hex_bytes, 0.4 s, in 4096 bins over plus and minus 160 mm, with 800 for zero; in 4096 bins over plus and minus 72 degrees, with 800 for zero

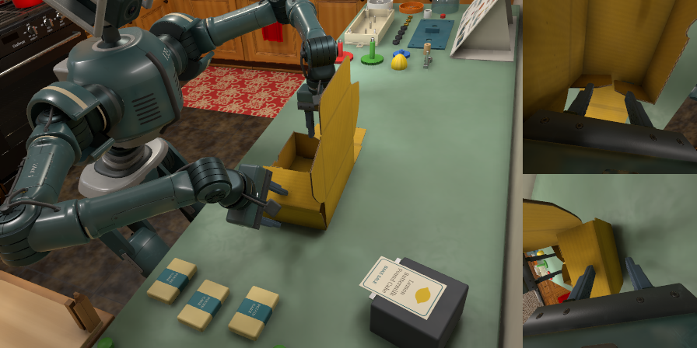R -41 592 659, 47 76 45, -31 62 -72, 56. L 82 590 908, 1 100 -2, -91 1 41, 57. Base. Camera 675, -8 61 79, 99 12 0

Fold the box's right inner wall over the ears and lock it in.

81B60392A6E987D7838CA8008008008008008007AB800800800
